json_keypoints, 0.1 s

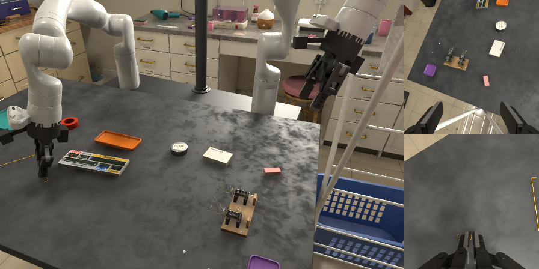R 732 -87 31, 25 -15 -96, -52 -85 0, 6. L 454 515 242, 30 -26 -92, -91 -37 -19, 85. Camera 1083 545 536, -75 -35 -56, -43 90 1
{"right": {"points": [702.9, -68.9, 145.8, 739.3, -76.2, 30.9, 725.7, -98.5, 31.0]}, "left": {"points": [418.4, 546.9, 351.8, 406.4, 495.7, 231.7, 502.2, 534.8, 251.7]}}

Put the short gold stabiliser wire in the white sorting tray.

{"right": {"points": [703.9, -68.5, 142.4, 741.1, -75.0, 27.6, 726.5, -98.9, 27.6]}, "left": {"points": [418.3, 547.1, 351.8, 406.3, 495.8, 231.8, 502.1, 534.9, 251.8]}}
